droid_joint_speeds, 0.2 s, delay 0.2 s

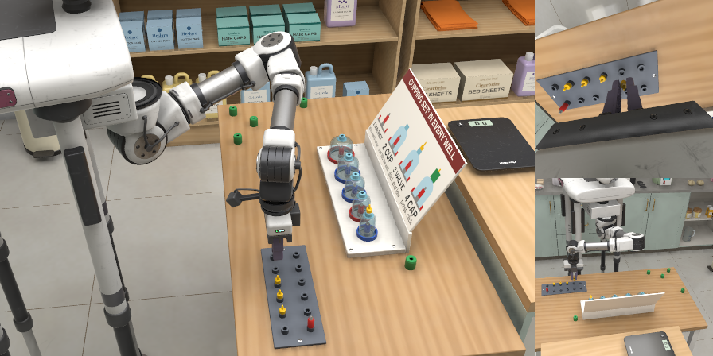R joints -14 107 86 129 75 82 78, 463 -291 63, 0 -1 -100, 22 98 -1, 11. Torso joints 540. Base. Camera 163 -1193 991, 24 76 -61, 95 -31 -2

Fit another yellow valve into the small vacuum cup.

[-0.33, 0.00, -0.19, -0.33, -0.12, 0.26, 0.58, 1.00, 0.000, 0.000, 0.000, 0.00]
